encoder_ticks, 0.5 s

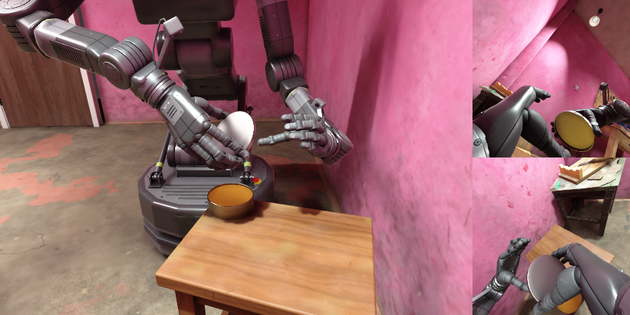R joints 79 11 -89 73 -95 32 -121, 520 169 582, -49 67 -55, 87 33 -38, 96, tips 15 -13 123, 21 103 125, 4 103 125, -13 99 121, -28 99 105. L joints 16 10 17 66 138 -71 -64, 505 246 580, 40 -91 8, -73 -37 -58, 96, tips 16 17 120, 21 -108 123, 4 -111 123, -13 -111 119, -29 -109 99. Torso joints 97. Camera 1062 231 774, -91 -10 -40, -9 100 -5
2947,2172,1031,2880,967,2413,672,96,15,-13,123,21,103,125,4,103,125,-13,99,121,-28,99,105,2233,2159,2247,2797,3619,1236,1324,96,16,17,120,21,-108,123,4,-111,123,-13,-111,119,-29,-109,99,97

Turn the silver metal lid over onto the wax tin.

2979,2159,974,2901,882,2416,547,86,15,-4,125,21,101,125,4,101,125,-13,99,121,-28,99,105,2231,2191,2254,2780,3597,1241,1319,96,16,18,120,22,-112,121,4,-111,122,-13,-112,119,-28,-109,99,97
